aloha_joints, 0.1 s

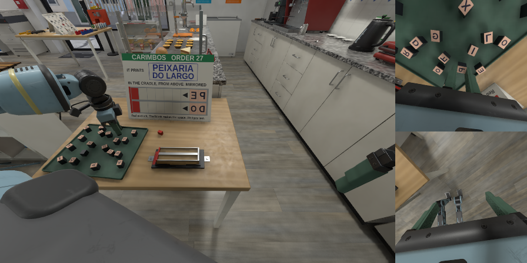R joints 138 52 -80 123 -68 104 -106, 400 -219 214, 0 0 -100, 0 -100 0, 110. L joints -18 99 42 103 93 -81 157, 442 510 41, 1 0 -100, 67 74 1, 19. Torso joints 337. Base. Camera 211 33 440, 64 29 -71, 41 -91 0
[-0.313, 1.721, 0.731, 1.795, 1.628, -1.406, 2.738, 0.17, 2.415, 0.908, -1.390, 2.140, -1.190, 1.813, -1.847, 1.00, 0.337, 0.000, 0.000, 0.000]

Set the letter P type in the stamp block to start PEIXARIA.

[-0.247, 1.716, 0.757, 1.800, 1.652, -1.495, 2.730, 0.11, 2.415, 0.908, -1.390, 2.140, -1.190, 1.813, -1.847, 1.00, 0.337, 0.000, 0.000, 0.000]
